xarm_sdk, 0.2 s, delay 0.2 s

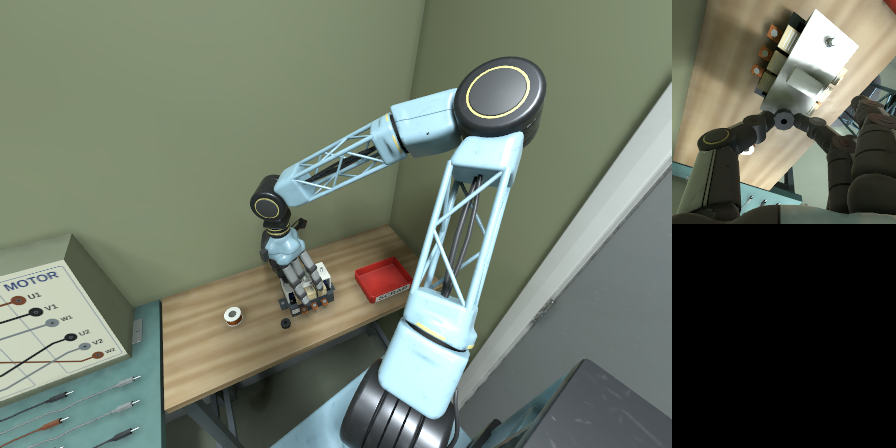R 519 -45 980, -2 0 -100, -96 -29 2, 21, tips 0 -23 175, 30 96 176, 0 21 177, -30 102 174. Camera 8 153 1647, 61 -44 -66, -59 -81 0
arm.set_servo_cartesian([519.2, -44.6, 979.6, 179.0, 0.5, -73.0])
arm.set_gripper_position(115)
arm.move_thumb(0.0, -23.3, 174.6)
arm.move_index(30.3, 96.0, 176.1)
arm.move_middle(0.0, 20.7, 177.0)
arm.move_ring(-30.3, 101.7, 174.1)

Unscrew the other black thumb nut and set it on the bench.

arm.set_servo_cartesian([518.6, -35.3, 994.6, 179.0, 0.6, -76.7])
arm.set_gripper_position(37)
arm.move_thumb(0.0, -9.4, 170.2)
arm.move_index(30.3, 94.1, 176.0)
arm.move_middle(0.0, -1.8, 168.1)
arm.move_ring(-30.3, 107.7, 169.9)
